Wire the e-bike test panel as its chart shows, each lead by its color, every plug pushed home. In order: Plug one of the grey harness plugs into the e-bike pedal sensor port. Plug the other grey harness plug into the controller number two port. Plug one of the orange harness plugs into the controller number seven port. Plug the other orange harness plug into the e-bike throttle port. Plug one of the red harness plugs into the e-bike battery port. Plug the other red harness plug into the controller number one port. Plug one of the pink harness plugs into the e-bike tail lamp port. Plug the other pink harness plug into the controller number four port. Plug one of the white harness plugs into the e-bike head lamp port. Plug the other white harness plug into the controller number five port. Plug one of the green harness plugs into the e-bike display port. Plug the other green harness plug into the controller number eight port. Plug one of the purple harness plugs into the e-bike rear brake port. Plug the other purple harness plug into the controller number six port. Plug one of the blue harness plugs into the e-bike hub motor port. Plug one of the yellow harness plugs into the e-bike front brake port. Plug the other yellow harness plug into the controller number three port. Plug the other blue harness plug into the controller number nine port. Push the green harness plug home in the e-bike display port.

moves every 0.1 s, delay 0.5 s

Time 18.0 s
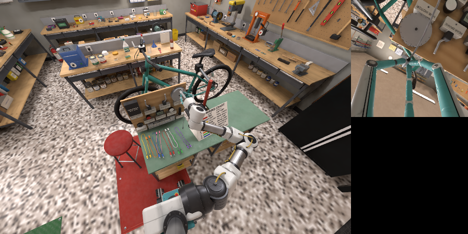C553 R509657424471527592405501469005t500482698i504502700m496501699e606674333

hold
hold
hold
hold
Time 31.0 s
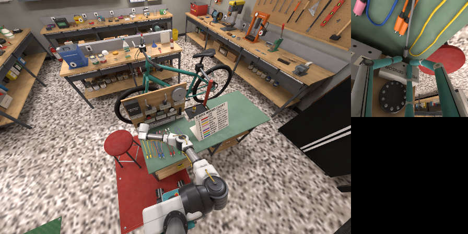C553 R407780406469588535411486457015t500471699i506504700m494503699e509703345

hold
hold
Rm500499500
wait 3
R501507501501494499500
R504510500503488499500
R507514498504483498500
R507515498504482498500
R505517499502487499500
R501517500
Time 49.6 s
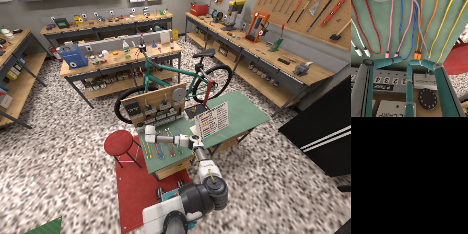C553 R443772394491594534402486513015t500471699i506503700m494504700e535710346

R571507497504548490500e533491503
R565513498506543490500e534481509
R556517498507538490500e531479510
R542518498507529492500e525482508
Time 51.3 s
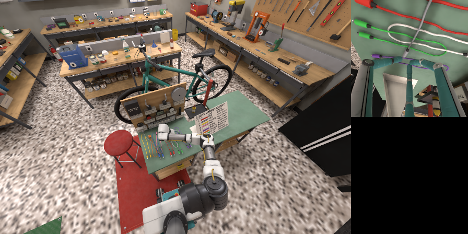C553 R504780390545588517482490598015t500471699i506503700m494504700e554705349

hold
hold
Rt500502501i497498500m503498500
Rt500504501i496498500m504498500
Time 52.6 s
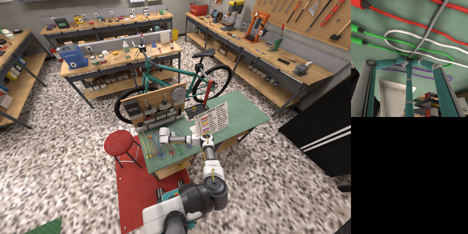C553 R504788390545588519478490597009t500478700i505502700m495502701e554706348

Ri475486487
hold
hold
hold
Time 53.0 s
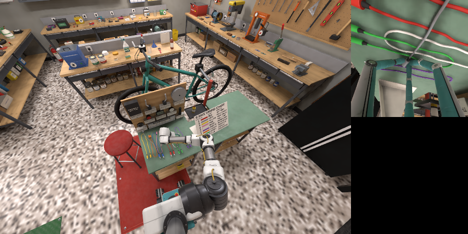C553 R504788390545588519478490597005t500481698i503501699m496501700e554706348

R499504502
R499502502
hold
R499501502
R499500501
R499499501t500514496i478488489m523489489
R497500501t500511497i482490491m519491491
R495500501
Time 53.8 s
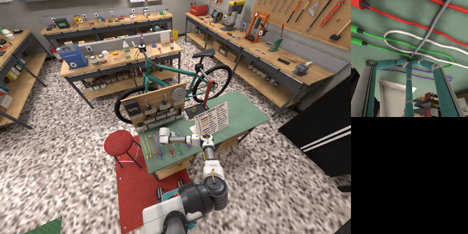C553 R505788389544588519478490597004t500481698i503501699m496501700e554706348

R493501500
R493499500
R494492500
R495483501500499500500
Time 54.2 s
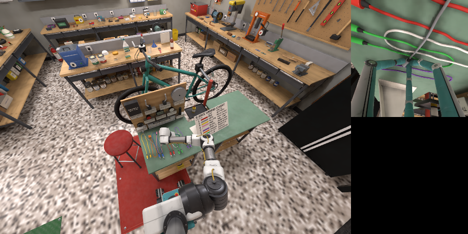C553 R505787389544588519478490597005t500481698i503501699m496501700e554706348

R494471503499496501500e516481507
R492461506497492501500e518464515
R488448510495484502500e521446521
R484439513493477503500t500512497i480489491m520490490e523442520
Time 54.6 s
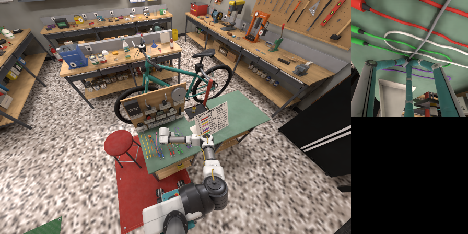C553 R503787389544588519478490597005t500481698i503501699m496501700e553706348

R480431514493471504500t500514496i478488489m523489489
R476429511493467504500t500516495i476487487m525487487
R466436500494462504500t500517495i475486487m526487487
R454448486495458504500
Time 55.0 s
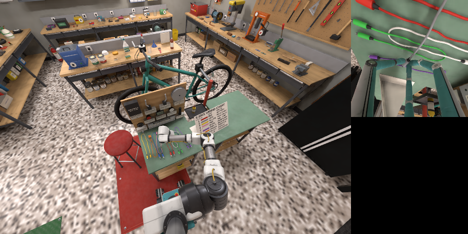C553 R501776390542588521472491596005t500481698i503501699m496501700e555697353

R445471469497458503500t500514496i478488489m523489489e501482504
R441491459499460502500t500516495i476487487m525487487e489491504
R438511457501461501500t500517495i475486487m526487487
R437524466503460500500t500515495i477487488m524488488
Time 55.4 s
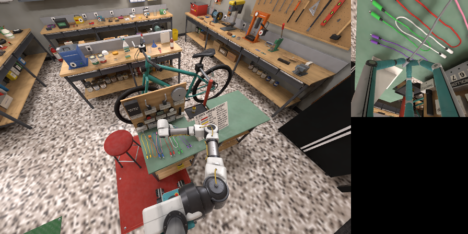C553 R494753394530592526442496581005t500481698i503501700m496501700e559681357

R443536489505460500500t500517495i475486487m526487487
R452545513506461499500t500515495i477487488m524488488e494519496
R462550533507464499500t500517495i475486487m526487487e501518495
R469553545507467499500e504516495
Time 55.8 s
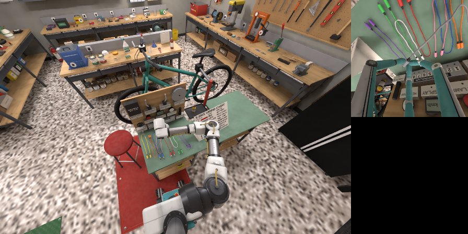C553 R475743384512593534410495544004t500481698i503501700m496501700e554677359

R474553550508470499500e502513496
R476551552509473499500e499512496
R478544548507480499500
R480535543505487500500
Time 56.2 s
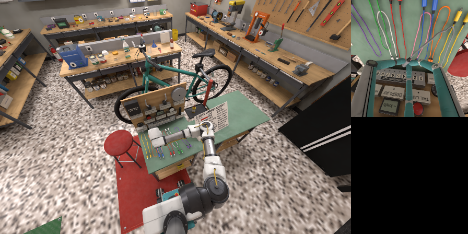C553 R454756383493591541400495494004t500482698i503502700m496501700e548683359

R482525539503494500500
R484518535
R486513530
R489509525
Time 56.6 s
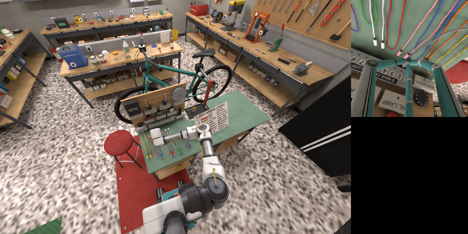C553 R446771397482588545406499465004t500482698i503502700m496501700e544688357

R493506517t500511497i482490491m519491491
R496504509
hold
hold
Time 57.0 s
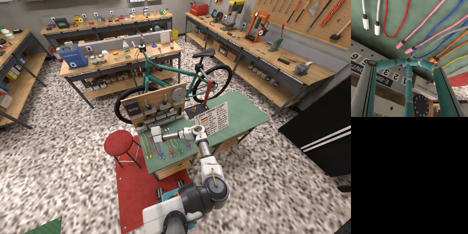C553 R440778410478586546410500457004t500482698i503502700m496501700e536691356

hold
R497503506498499499500
R495503509497498498500
R494502511497498498500
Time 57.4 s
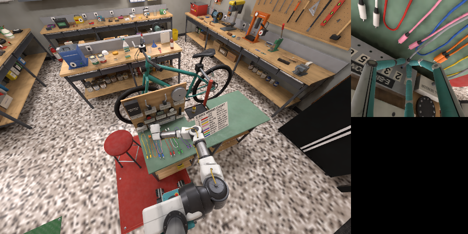C553 R438780414478586546410500457005t500481698i503502700m496501700e534692356

R494503509
R495502508
R496502508
R496502509
R495502510t500513496i479488489m521489489
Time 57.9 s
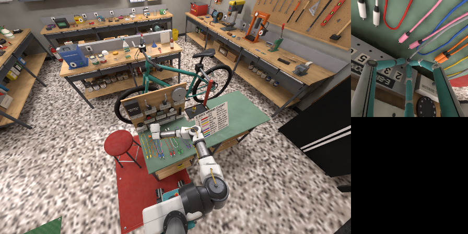C553 R437780416479587544410500456005t500481698i503502700m496501700e531691356

Rt500515495i476487488m523488488
Rt500517494i473486486m525487487
R497502505
R497502503t500516495e514492504
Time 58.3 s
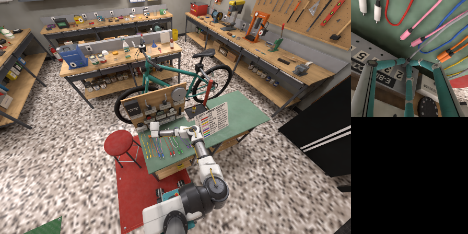C553 R436780418479588543410500456005t500481698i504502700m496501700e529690356

hold
hold
hold
Rt500494500i501502500m497502500
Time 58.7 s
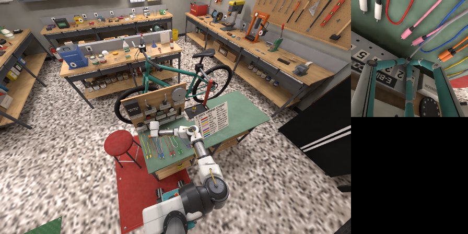C553 R436780419479588543410500456004t500482698i505501700m498501699e528690356

Rt500493500
Rt500493500
Rm500501500
Rt500499501
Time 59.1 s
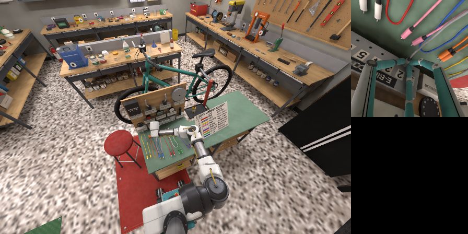C553 R436780419479588543410500456004t500482698i505501700m497501699e529690356

hold
Rt500500501
Rt500500501
hold
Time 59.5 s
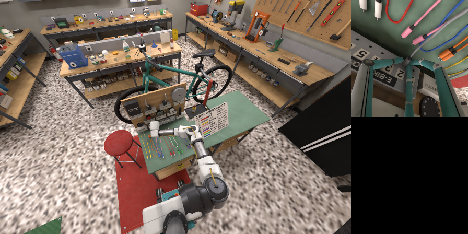C553 R436780419479588543410500456014t500474698i506503700m494503699e529689356

hold
hold
R500504499500501501500
R500506496501502501500
R500506495
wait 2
R499503502
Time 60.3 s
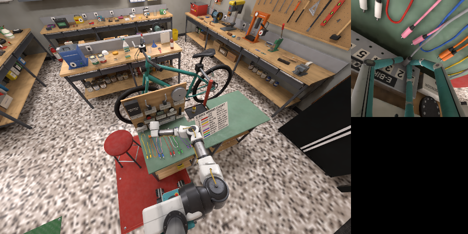C553 R436780419479587543410500456014t500474700i506504700m494503699e529690356

hold
hold
hold
Rt500503500i497498500m502499500
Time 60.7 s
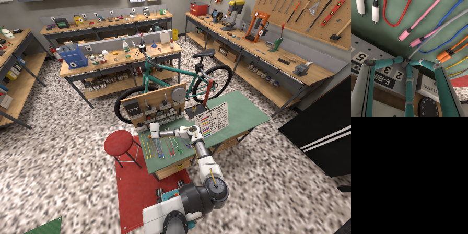C553 R436781417479587545410500457014t500474700i506504700m494503699e531691356

R498503502t500505500i496498500m504498500
Rt500505500
Rt500505500
Rt500501500m503499499
R498503502t500511496i483491492m516492493
Rt500522491i470483483m529484484
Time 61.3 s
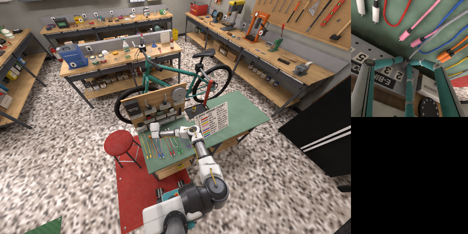C553 R437781417479587545410500457011t500476699i505503700m494503700e531691356

Rt500529488i461478475m538479476
R498502502
R498501502
R498500503t500526490
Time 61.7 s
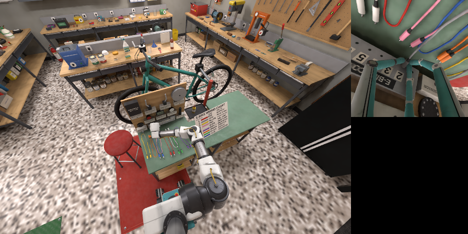C553 R437781417479587545410500457008t500479700i505503701m495502700e531691356

Rt500523492i466480479m533481480
R497501504t500517495i472484485m527485486
hold
R497502503501499499500t500520493i468482482m530483483
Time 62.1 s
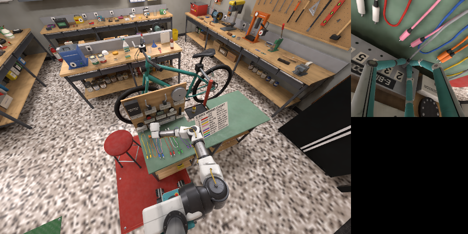C553 R437781417479587545410500457003t500483697i503502700m497501699e531691356

Rt500524491i465480479m533481480
Rt500527490i462478476m537479477
R498502504500500500500
Rt500526490
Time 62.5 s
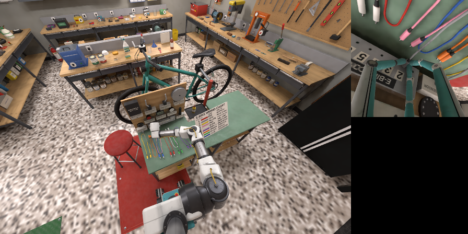C553 R436780418479587544410500457004t500482698i504502700m497501699e530690356

R498501503
R497501504
R496501507
R496501509
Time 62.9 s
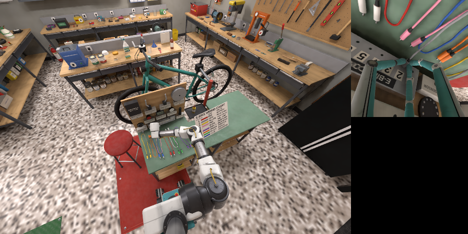C553 R436780418479587545410500457003t500483698i504502700m497501699e530690356

R495501511
R494501512
R494501513m535480478
R494501513
hold
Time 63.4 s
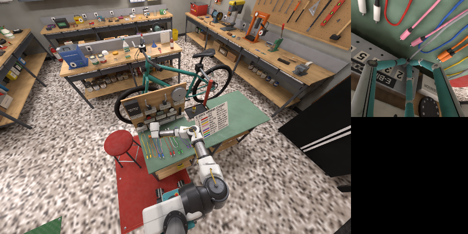C553 R436780418479587545410500457003t500483698i504502700m498501699e530690356

hold
hold
R497503506
R497504503
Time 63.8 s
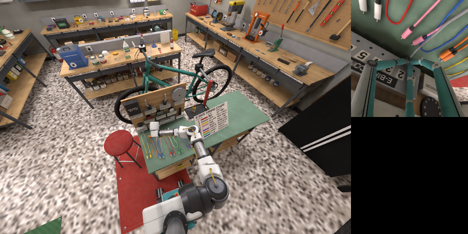C553 R436780420479587544410500457004t500484697i507502701m501501698e528690357

R498504502
hold
hold
hold
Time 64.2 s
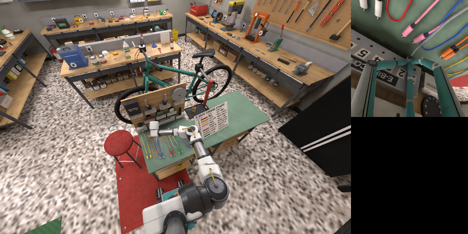C553 R435779421479587545410500457004t500486696i508501701m503501698e527690356

Rt500490500i497502499m492502502
hold
Rt500490499i497502498
Rt500493501m496503501
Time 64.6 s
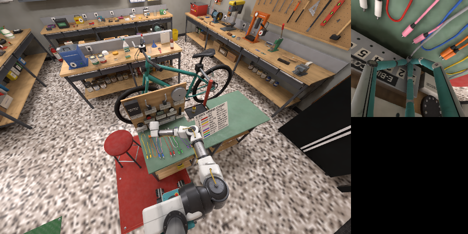C553 R435779420479587545410500457004t500486696i508501701m502501698e528690356

Rt500499501m494504501
Rt500502501m492504502
Rm490504502
Rm488505503
Rm488504504
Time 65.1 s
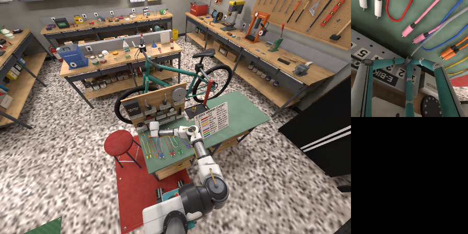C553 R436780420479587545410500457011t500475695i507504700m497502699e529690356

R496502503m487504504
Ri498497499m488504504
Ri498496499m489503503
Ri498495499m491503502
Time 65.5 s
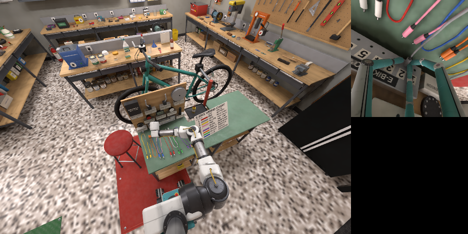C553 R436780420478587545410500457012t500476696i506505700m494504699e529691356

Rm492502501
R497503502i499496500m493502501
R497504499m494503501
R498505498i499497499m495504500
Ri500499499m497504500
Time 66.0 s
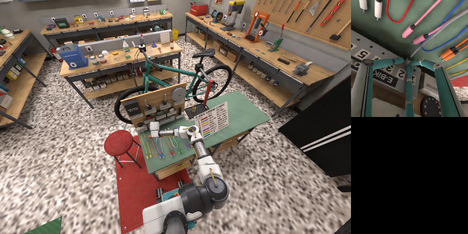C553 R436780420478587545410500457012t500476696i505503699m493503701e529691356

Ri502501499m501503499
Ri503504500m504500500
R498503501i503504501m505497500
Rt500499501i500501501m503497500
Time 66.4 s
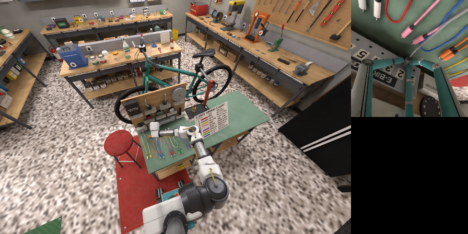C553 R436780419478586545410500457012t500476696i504501699m491504700e529691356

Rt500496503m501497500
R499503500t500499503i496497500m503497500
R500503499t500501502i495497500
Rt500504500
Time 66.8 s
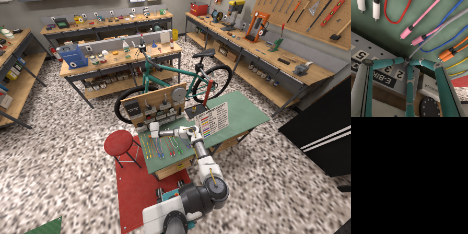C553 R436780419479587545410500457013t500476696i507504699m494505700e529691356

Rt500506500
Ri497499499
Rt500501500
Rt500510496i484491492m516492492
Rt500522492i471484484m530484484
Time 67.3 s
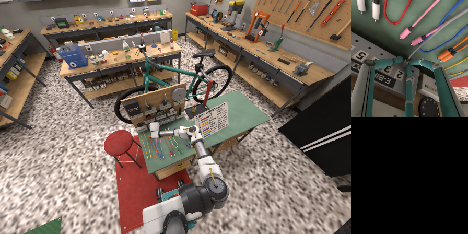C553 R436780418479587545410500457011t500475700i505502701m495502701e530691356

Rt500530488i461478476m539479476
R498502501t500528489i462479476
hold
R498501501
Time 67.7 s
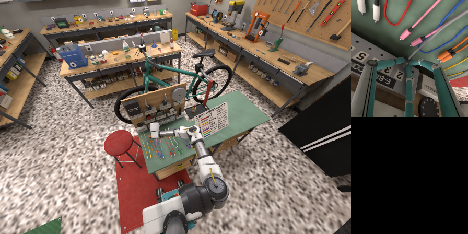C553 R436780418479587545410500457008t500479700i505502701m495502701e530691356

R498501502
R498501503
hold
hold
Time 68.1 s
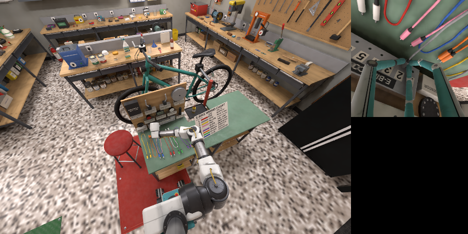C553 R436780418479587545410500457004t500482698i503501699m496501700e530691356

hold
hold
hold
hold
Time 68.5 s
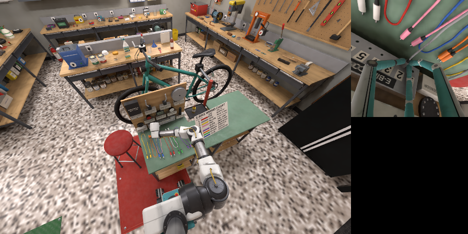C553 R436780418479587545410500457004t500482698i503502700m496501700e530691356

R497502504
R496502506
R496502508
R495502510
R495502511
R495502511
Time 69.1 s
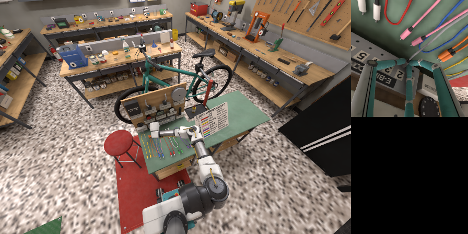C553 R436780418479587545410500457004t500482698i503502700m496501700e530691356

R495501510
hold
hold
hold
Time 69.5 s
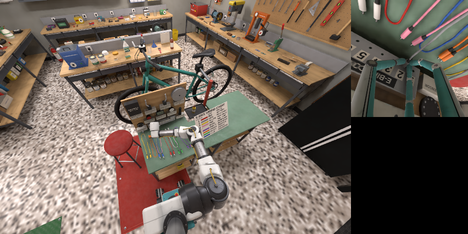C553 R436780419479587545410500457004t500482697i504501700m497501699e528691356

R496502506
R497502503
hold
hold
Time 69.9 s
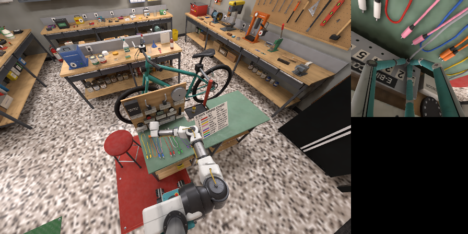C553 R435780420479587544410500457004t500483697i505501700m499502699e527691356

hold
Rt500495500i491496496m505497497
Rt500489500i500502500m496502501
Rt500490499m496502500
